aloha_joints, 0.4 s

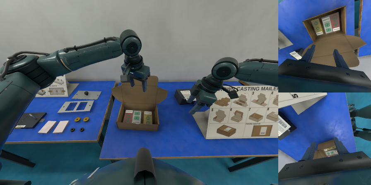R joints 113 60 -113 115 101 -73 -28, 427 -236 202, 8 14 -99, -98 19 -5, 60. L joints 95 22 -80 96 86 -92 44, 481 22 273, 22 -11 -97, 51 86 2, 61. Torso joints 387. Base. Head 2 40. Camera 114 4 544, 76 3 -64, 4 -100 0
[1.664, 0.376, -1.393, 1.678, 1.499, -1.607, 0.759, 0.55, 1.976, 1.044, -1.974, 2.002, 1.757, -1.283, -0.481, 0.54, 0.387, 0.000, 0.000, 0.000, 0.042, 0.701]

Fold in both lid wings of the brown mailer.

[1.618, 0.557, -1.346, 1.687, 1.571, -1.606, 0.216, 0.55, 1.944, 0.874, -1.915, 1.843, 1.839, -1.306, -0.547, 0.54, 0.387, 0.000, 0.000, 0.000, 0.043, 0.701]
